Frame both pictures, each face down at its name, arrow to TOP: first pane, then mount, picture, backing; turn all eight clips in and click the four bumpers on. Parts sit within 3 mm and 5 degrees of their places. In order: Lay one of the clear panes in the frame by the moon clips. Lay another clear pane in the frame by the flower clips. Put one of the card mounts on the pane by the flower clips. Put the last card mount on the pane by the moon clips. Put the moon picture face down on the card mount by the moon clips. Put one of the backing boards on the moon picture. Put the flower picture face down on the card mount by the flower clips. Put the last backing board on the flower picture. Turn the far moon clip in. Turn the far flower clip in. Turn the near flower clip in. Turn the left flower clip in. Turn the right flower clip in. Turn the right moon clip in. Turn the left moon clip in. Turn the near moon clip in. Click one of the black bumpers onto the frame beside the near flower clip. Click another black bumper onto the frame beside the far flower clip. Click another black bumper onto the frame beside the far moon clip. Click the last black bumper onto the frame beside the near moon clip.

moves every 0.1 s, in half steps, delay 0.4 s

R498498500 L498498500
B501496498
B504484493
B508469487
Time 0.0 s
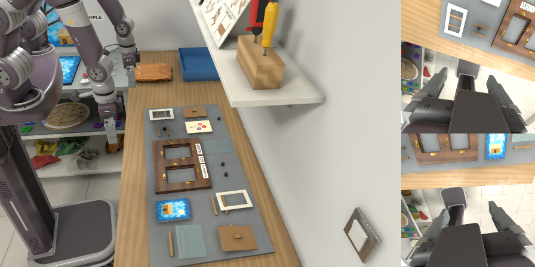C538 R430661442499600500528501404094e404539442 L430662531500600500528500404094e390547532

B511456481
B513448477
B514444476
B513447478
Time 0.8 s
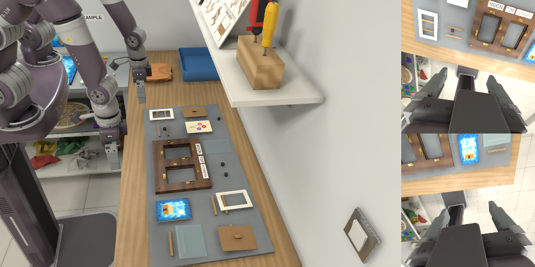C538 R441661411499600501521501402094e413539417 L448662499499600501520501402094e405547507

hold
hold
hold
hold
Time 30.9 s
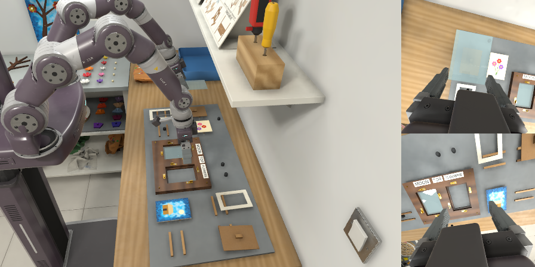C538 R491688448506600500517499401094e446576432 L485688571540591507517500402089e423584540

R498542498e500546500 L498540498e502546500
R498540498e500544500 L498538498e500544500
R498528498e496536498 L498528498e498536498
R498512498 L498514498
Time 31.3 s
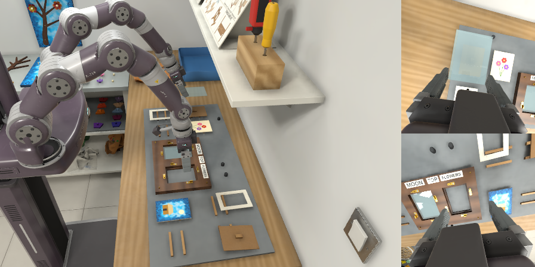C538 R491698448506600500517499401094e446588432 L485698571540591507517500402089e423595540

R498504498
hold
hold
hold
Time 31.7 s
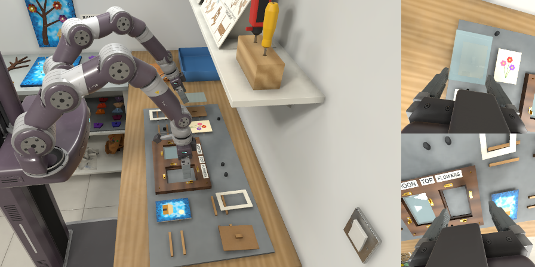C538 R491705448507600500517499401094e446594432 L485705571540591507517500402089e422602539

R502500496 L498498492
R521502481 L498498462
R547504464498500500500 L499496426502500502500
R568508449498498500500 L498496400502500504500
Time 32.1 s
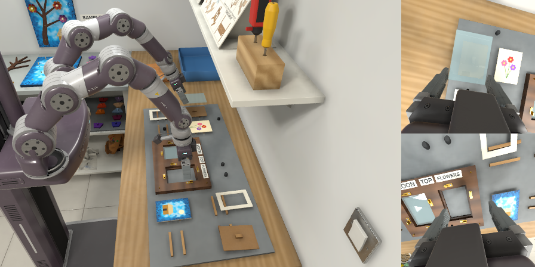C538 R491706448506600500517499401094e446595432 L485706571540591507517500402089e422602539

R578512443498498500500 L497498390
R582512443 L495498390500500504500
R578510445496500498500 L494498394
R566510453496498498500 L494498410500502502500
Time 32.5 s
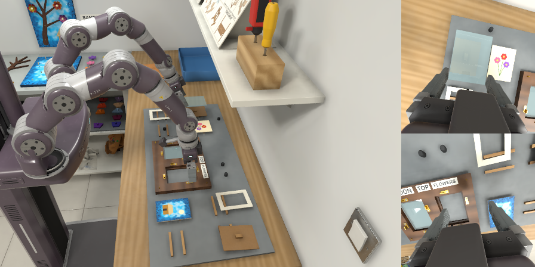C538 R497707444506600500517499401094e448597430 L485705561539592508518501402089e423600535

R552510462 L495498426500502502500
R545508468498500498500 L495500436
R535512475498500498500 L495500432498500502500
R521520483 L495498420500500504500
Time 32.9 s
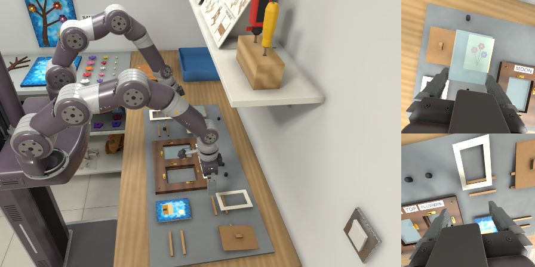C538 R514710432505600498518497402094e457607423 L484705539537592509518502402089e426594523

R512524490 L490498410
R506516496 L488500400502500504500
R502506498 L488498394502500504500
L485500393500500504500
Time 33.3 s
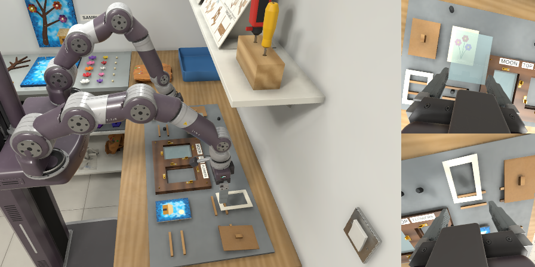C538 R524713426506600497519496402094e462618419 L483705522536593508517502402089e431589512

L483500393498500504500
L482500395500500504500
L480500395
L477502393500500502500
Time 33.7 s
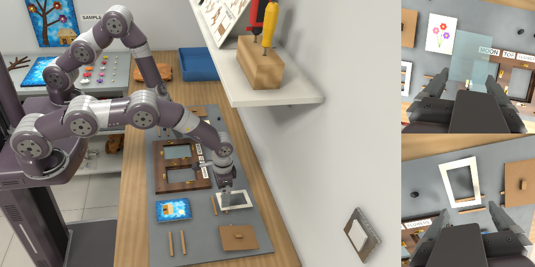C538 R525716425506600497519496402094e463621419 L481706500534594510517505402089e432589497

L477502393498500504500
L478502395
L478504405498500502500
L483516433
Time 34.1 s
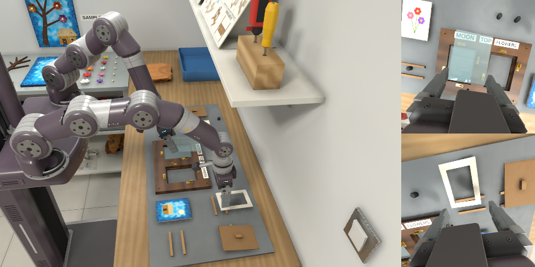C538 R525716425506600497519496402094e463621419 L478706480532594511517506402089e430589485

L490524464
L495518488500500500500
L498506498
hold
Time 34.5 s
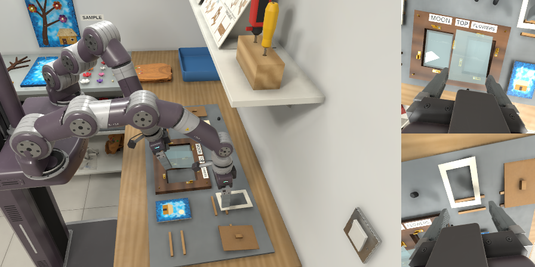C538 R525716425506600497519496402094e463621419 L473708458530595512517507402089e426593469

hold
hold
hold
hold
